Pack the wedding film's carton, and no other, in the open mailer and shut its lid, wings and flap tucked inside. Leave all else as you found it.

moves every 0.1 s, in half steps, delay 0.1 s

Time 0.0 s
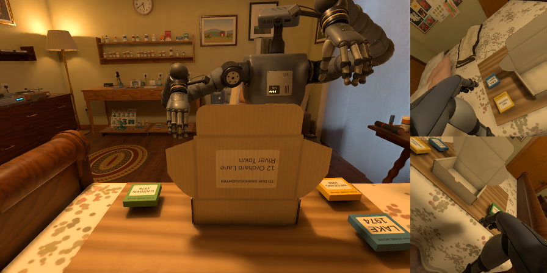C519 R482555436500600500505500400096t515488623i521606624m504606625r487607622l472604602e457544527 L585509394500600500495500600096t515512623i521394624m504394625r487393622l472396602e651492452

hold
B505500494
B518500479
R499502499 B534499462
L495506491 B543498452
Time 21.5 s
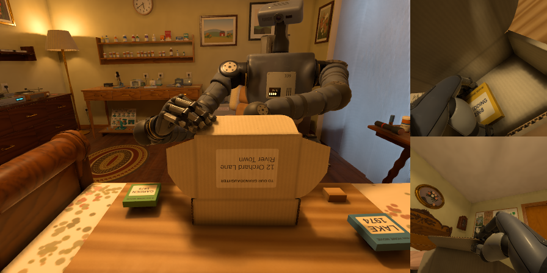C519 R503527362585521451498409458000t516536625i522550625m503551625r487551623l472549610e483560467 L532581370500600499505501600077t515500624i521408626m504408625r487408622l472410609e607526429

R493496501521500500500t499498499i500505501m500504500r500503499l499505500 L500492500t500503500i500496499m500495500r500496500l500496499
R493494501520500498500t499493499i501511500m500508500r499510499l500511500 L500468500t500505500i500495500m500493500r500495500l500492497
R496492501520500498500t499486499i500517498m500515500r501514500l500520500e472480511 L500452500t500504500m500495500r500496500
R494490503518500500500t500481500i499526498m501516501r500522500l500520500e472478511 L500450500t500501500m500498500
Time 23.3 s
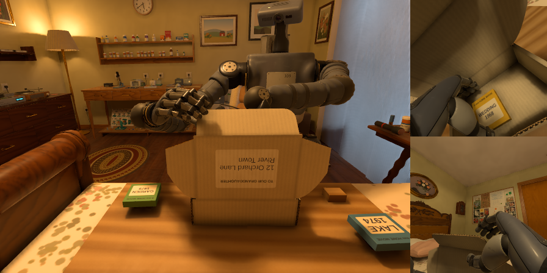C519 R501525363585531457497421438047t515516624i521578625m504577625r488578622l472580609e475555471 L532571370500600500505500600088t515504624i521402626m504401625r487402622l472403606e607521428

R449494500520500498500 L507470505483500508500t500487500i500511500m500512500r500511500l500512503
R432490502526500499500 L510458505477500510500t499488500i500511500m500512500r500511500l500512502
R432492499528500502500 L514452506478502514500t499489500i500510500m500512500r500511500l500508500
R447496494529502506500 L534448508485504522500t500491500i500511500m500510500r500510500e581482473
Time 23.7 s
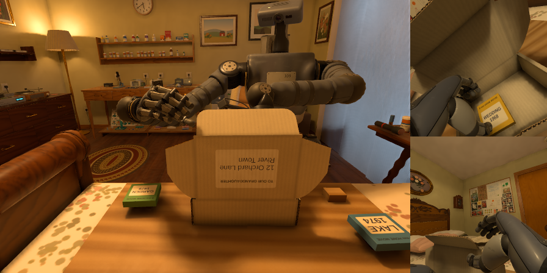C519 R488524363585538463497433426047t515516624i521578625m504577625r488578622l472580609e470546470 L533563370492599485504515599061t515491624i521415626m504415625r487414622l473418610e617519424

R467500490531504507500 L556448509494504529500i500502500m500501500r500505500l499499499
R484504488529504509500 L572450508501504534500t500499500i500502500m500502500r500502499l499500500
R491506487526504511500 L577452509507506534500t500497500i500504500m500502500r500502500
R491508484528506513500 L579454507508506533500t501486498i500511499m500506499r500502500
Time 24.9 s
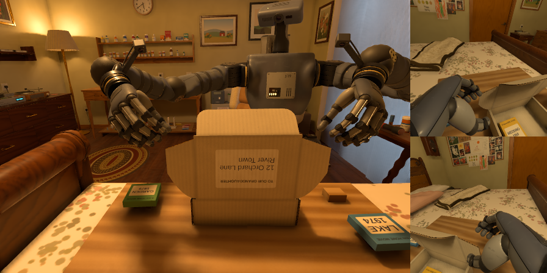C519 R480530355570571491497490401047t515516624i521578625m504577625r488578622l472580609e474518455 L567531356434575500504503600046t515484625i521423625m504422626r487422622l472420609e666520423

R495506491518504508500 L490496453501500501500
L493500477e483494496
Le497496500
R500500500
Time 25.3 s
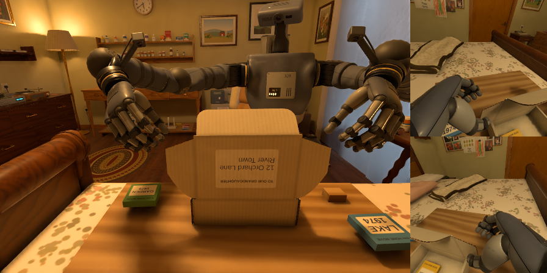C519 R479530354567574495496497400047t515516624i521578625m504577625r488578622l472580609e478513451 L566530350433574501505503600046t515484625i521423625m504422626r487422622l472420609e661519422

hold
L500502500
hold
hold
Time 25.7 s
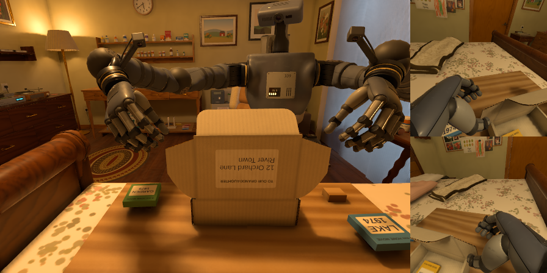C519 R479531354567574495496497400047t515516624i521578625m504577625r488578622l472580609e478513451 L566531350433574501504503600046t515484625i521423625m504422626r487422622l472420609e661519422

R508508500t500506500i500495500m500495500r500495500l500494500 L492508500t500494500i500505500m500505500r500505500l500504500
R517518498 L482518500
R520524495i500495500m500495500r500495500l500494500 L476524500t500494500i500505500m500506500r500506500l500504500
R521524497t500504500i500496500m500495500r500495500l500494500 L476524500t500495500i500505500m500506500r500506500l500504500
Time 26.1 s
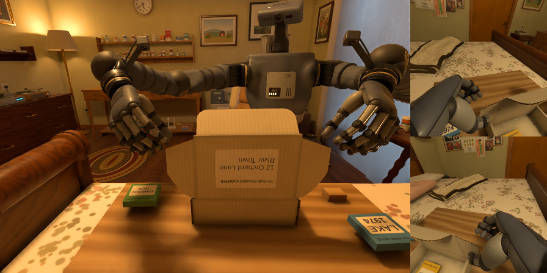C519 R482534353567574495496497400037t515521624i521573625m504573625r488573622l472574609e477517452 L563534350433575501504503600036t515478625i521428625m504427626r487427622l472424609e659520421

R520522498500500500500t500503500i500496500m500495500r500495500l500494500 L479524500t500495500i500505500m500506500r500506500l500504500
R518522500t500503500i500496500m500495500r500495500l500495500 L482522500t500495500i500505500m500506500r500506500l500504500
R518520500t500504500i500496500m500495500r500495500l500495500 L482518500t500495500i500505500m500506500r500506500l500505500
R516516499i500496500m500495500r500495500l500495500 L484516501t500495500i500505500m500506500r500506500l500505500
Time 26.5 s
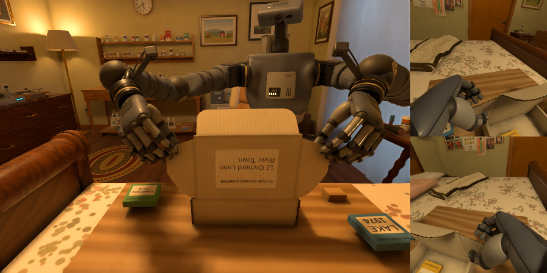C519 R486538353567574495496497400028t515525624i521568625m504567626r488567622l472568609e476521454 L558539350433574501504503600023t515472625i521434625m504435626r487434622l472429609e655523421

R508508500t500504500i500496500m500494500r500495500l500495500 Lt500495500i500505500m500506500r500506500l500505500
Rt499504500i500496500m500494500r500495500l500496500 L499504501t500495500i500505500m500506500r500506500l500506500
Rt499504500i500496500m500494500r500495500l500496500 Lt500495500i500505500m500506500r500506500l500506500
Rt500504500i500496500m500494500r500494500l500496500 Lt500495500i500505500m500506500r500506500l500506500
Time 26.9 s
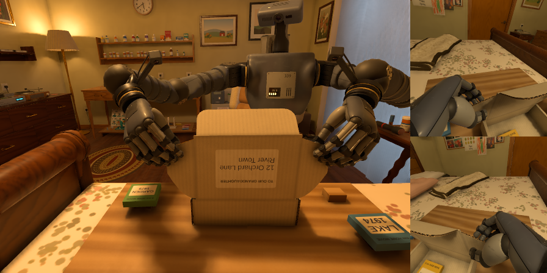C519 R487540353567574495496497400017t515529624i521563625m504559626r488561622l472562609e475523454 L557540350433574501504503600010t515466625i521440625m504442626r487442622l472436610e654523421

Rt500504500i500495500m500494500r500494500l500496500 Lt500494500i500505500m500506500r500506500l500506500
Rt500505500i500495500m500494500r500494500l500496500 L500498500t500494500i500505500m500506500r500505499l500506500
Rt500505500i500495500m500495499r500494500l500496500 Lt500494500i500506500m500504499l500506500
Rt500505500i500495500l501496500 Lt500497499m500502499r500501499l500506500
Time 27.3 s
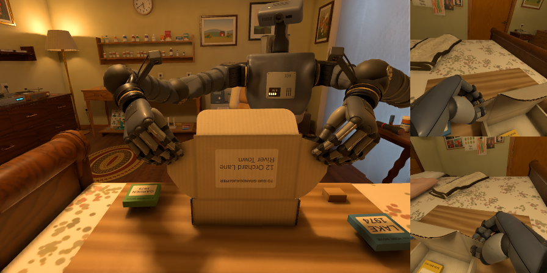C519 R487540353567574495496497400005t515535624i521557625m504553626r488553622l472557609e475523454 L557540350433574501504503600001t515462626i521446626m504447627r487447622l472444610e654523421

Rt500505500i500495500m500500499l501496500 L500500500500498500500t501487496i499504498m500504498r500501499l500507500
R501500501499508501500t500501500i500495500e480504520 L500500503499490501500t502478491i499508496m500507497r501502499
R501500507497518500500t500505498i500498499m500498499r500497499l500496500e462518542 L500500508497482500500t503472487i499511494m501509495r501503499e506494500
R501500513496526501500t501514495i499494497m501494498 L498500513496474498500t503474488
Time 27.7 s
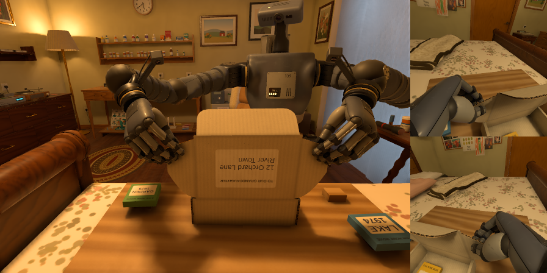C519 R487540353566574490490496401001t515537625i521553626m504553625r488552622l473552609e471524458 L557540350433574496498504600000t515460625i521447625m504447626r488447621l472450610e655523421

R504500513496530501500t503523490i499490495m501493497r501496498 L498500513494470500500t503474488i499513494m501511494
R504500513494532500500t503524490i499489495m501493497r501495498l500499500 L498500513494470500500m500511495
R505500512494530500500m500492497l500499500 L498500513494470500500
R505500512494530500500m500492496 L497500511494468500500
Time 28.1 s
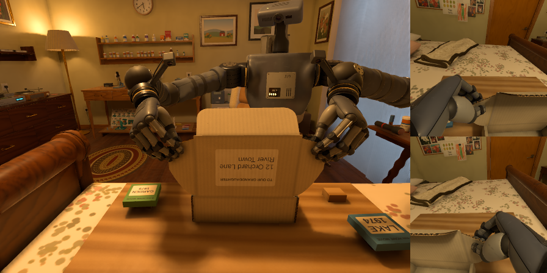C519 R487540355561574473468492406000t515539624i521552625m505552625r488551622l472550609e463527469 L557540352437574478476508597000t515459624i521447625m504447626r488447622l472451610e653524421

R505500512494530500500 L497500511494468500500
R505502512494532500500r501494497 L495500512494468500500
R506502510496532498500 L495500512496468501500
R509502510499530496500 L492500512500470503500e463496498
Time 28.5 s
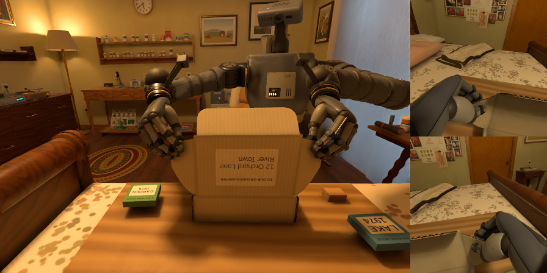C519 R488540357553573457447488416000t515539624i521552625m504551625r488551622l472550609e459528475 L557540354444573461454512588000t515459624i521447625m503447627r488446622l472451610e647525420

R509502510503530495500 L491500511504470504500e459496499
R511502509506532492500 L491500511505468506500e455498500
R511502509506532492500 L489502512505468506500e453498502
R512502508506532492500 L488502511505470506500e450494501
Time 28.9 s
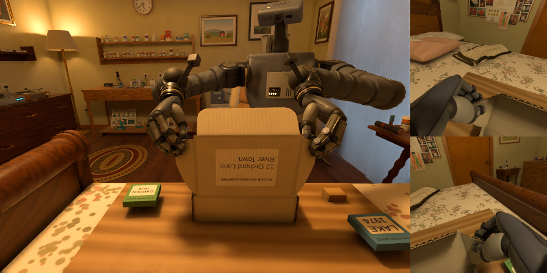C519 R489540359545572447429492430000t515539624i521552625m504551625r488551622l472550609e459528476 L555540356451572451435508576000t515459624i521447625m503447627r488447622l472451610e638524420

R512502508506532492500r501496498 L488502511507470507500
R512502508506530492500 L488502511507470507500
R512502508505530490500 L487502509507470507500
R514502506503530489500 L487502509506470510500t503475489m501512494r500504498e453486507
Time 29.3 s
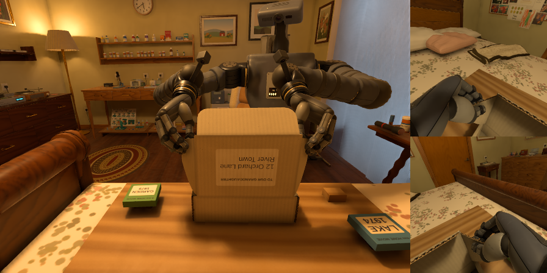C519 R491540361536572440415499447000t515539624i521552625m504551625r488551621l472550609e461529473 L554540358460572444420502560000t515459624i521447625m503447627r488447622l472451610e628523421

R514502506505530488500 L487502509505470512500e456480507
R514502506505530488500r500497499 L487504509504470513500e458474508
R515502505504528486500 L485504508504472513500e460474509
R517504507501528486500 L488504508502472514500e460478509
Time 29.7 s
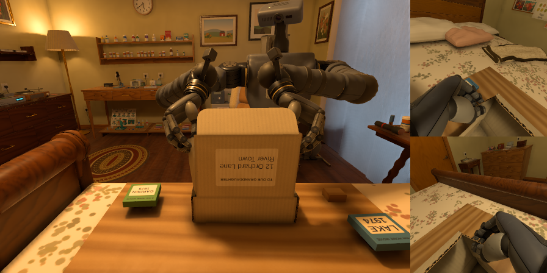C519 R493540362528570435406507466000t515539624i521552625m504551625r488550621l472550609e465530468 L551540360466570437409493541000t515460625i521447625m502448626r487448621l472451610e619518423

R515504508497528484500 L487506509499472514500i499512495m503511494r501502500e465482512
R515506511494526484500 L487506512495474515500e472488511
R515508514490524482500 L486508515491476516500e477492510
R513514518482518486500 L490514519484482515500
